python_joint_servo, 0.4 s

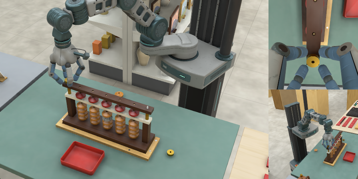R joints 34 -31 35 64 2 81 19, 665 -119 226, 0 0 -100, 92 -40 0, 39, tips 0 -29 157, 29 0 157, 0 29 158, -29 0 157. Torso joints 590. Base. Camera 1262 828 1044, -56 -54 -62, -70 71 1
arm.servo_j([0.593, -0.544, 0.610, 1.117, 0.027, 1.418, 0.337])
arm.gripper.move(0.039)
arm.move_thumb(0.000, -0.029, 0.157)
arm.move_index(0.029, 0.000, 0.157)
arm.move_middle(0.000, 0.029, 0.158)
arm.move_ring(-0.029, 0.000, 0.157)
torso.move(0.590)
base.move(0.000, 0.000, 0.000)

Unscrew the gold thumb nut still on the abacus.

arm.servo_j([0.515, -0.439, 0.583, 1.160, 0.020, 1.402, 1.290])
arm.gripper.move(0.038)
arm.move_thumb(0.000, -0.029, 0.158)
arm.move_ring(-0.028, 0.000, 0.158)
